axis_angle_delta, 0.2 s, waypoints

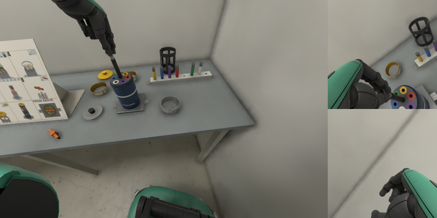R 481 -95 686, 58 0 -82, 82 -1 58, 17, tips 15 24 124, 15 70 126, 6 43 74, -10 40 66, -22 39 60. L 487 261 244, -1 1 -100, -95 -33 1, 0, tips 15 -42 124, 23 -51 125, 7 -51 125, -10 -41 61, -21 -40 55. Base. Head 13 38. Camera 188 19 386, 60 18 -78, 22 -97 -5

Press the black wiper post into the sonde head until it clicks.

right position: 0.0 0.0 0.0; gripper: 1.8; thumb: 0.0 0.0 0.0; index: 0.0 0.0 0.0; middle: 0.0 0.0 0.0; ring: 0.0 0.0 0.0; little: 0.0 0.0 0.0
left position: 0.0 0.0 -1.1; rotation: 0.14 -0.99 -0.07 0.1; thumb: 0.0 -0.4 -0.1; index: -0.1 0.2 -0.1; middle: 0.0 0.2 -0.1; ring: 0.0 0.0 0.0; little: 0.0 0.0 0.0
base: 0.0 0.0 0.0
